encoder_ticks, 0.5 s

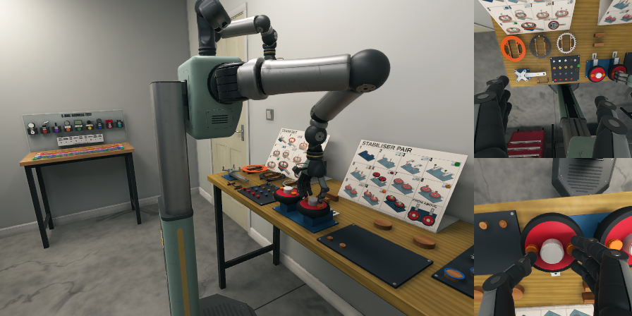R joints 97 50 -122 128 -66 -13 66, 376 -234 112, 0 0 -100, -15 99 0, 53, tips 0 -34 146, 23 35 146, 0 37 149, -23 35 147. L joints -20 146 51 110 -82 53 -120, 432 224 529, 0 0 -100, 0 -100 0, 126, tips 0 76 145, 23 -74 147, 0 -74 147, -23 -74 147. Torso joints 872. Base. Camera -208 -980 495, 34 91 -24, 93 -36 -3
3146,2613,664,3510,1296,1898,2803,53,0,-34,146,23,35,146,0,37,149,-23,35,147,1824,3712,2632,3300,1115,2656,682,126,0,76,145,23,-74,147,0,-74,147,-23,-74,147,872,0,0,2048

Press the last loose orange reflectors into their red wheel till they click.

3180,2612,654,3526,1292,1916,2819,54,0,-36,145,23,35,146,0,35,147,-23,36,147,1826,3714,2632,3298,1113,2658,679,126,0,76,145,23,-74,147,0,-74,147,-23,-74,147,870,0,0,2048
